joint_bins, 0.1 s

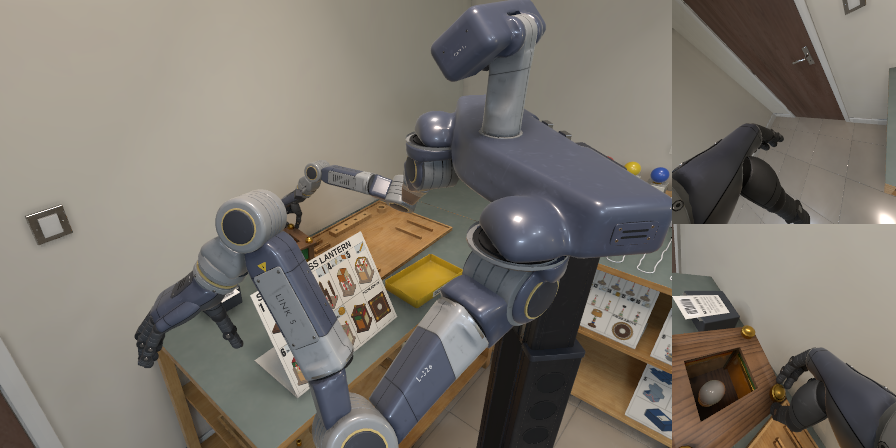R joints 82 54 -59 55 54 -55 -17, 451 -654 209, -1 -1 -100, 91 -40 -1, 27, tips 14 25 125, 23 67 125, 6 67 125, -10 41 61, -21 40 54. L joints 28 69 -32 98 36 -115 25, 535 209 504, 0 0 -100, -100 0 0, 96, tips 15 12 123, 21 -106 124, 4 -106 125, -13 -107 122, -28 -104 102. Torso joints 723. Base. Camera 338 689 963, -3 -87 -49, -100 6 -4

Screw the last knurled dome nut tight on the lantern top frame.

122 134 134 110 149 119 88 73 128 128 128 128 128 128 128 129 128 128 128 128 128 128 128 128 128 128 128 128 128 128 255 128 128 128 128 128 128 128 128 128 128 128 128 128 128 128 128 128 128 128
